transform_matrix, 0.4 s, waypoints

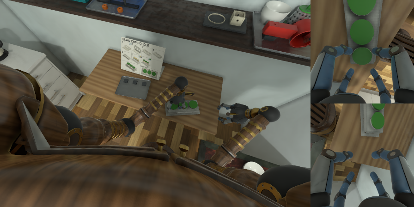R 516 -402 1001, 29 31 -91, 87 -48 11, 84, tips 0 -52 179, 52 0 179, 0 52 178, -52 0 179. L 533 -34 950, 0 1 -100, -46 -89 0, 87, tips 0 54 179, 53 0 179, 0 -53 179, -53 0 179. Camera 95 13 1821, 42 11 -90, 24 -97 0
right matrix: 0.398 0.872 0.286 0.516 0.822 -0.477 0.310 -0.402 0.406 0.112 -0.907 1.001; gripper: 0.084; thumb: 0.000 -0.052 0.179; index: 0.052 0.000 0.179; middle: 0.000 0.052 0.178; ring: -0.052 0.000 0.179
left matrix: 0.885 -0.465 -0.001 0.533 -0.465 -0.885 0.005 -0.034 -0.003 -0.004 -1.000 0.950; gripper: 0.087; thumb: 0.000 0.054 0.179; index: 0.053 0.000 0.179; middle: 0.000 -0.053 0.179; ring: -0.053 0.000 0.179

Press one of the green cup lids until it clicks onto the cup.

right matrix: 0.397 0.871 0.290 0.516 0.819 -0.479 0.315 -0.402 0.413 0.112 -0.904 1.002; gripper: 0.085; thumb: 0.000 -0.053 0.179; index: 0.051 0.000 0.179; middle: 0.000 0.051 0.178; ring: -0.053 -0.001 0.179
left matrix: 0.886 -0.463 0.001 0.534 -0.463 -0.886 0.005 -0.034 -0.001 -0.005 -1.000 0.951; gripper: 0.063; thumb: 0.000 0.041 0.179; index: 0.039 0.000 0.179; middle: 0.000 -0.041 0.179; ring: -0.042 0.000 0.179
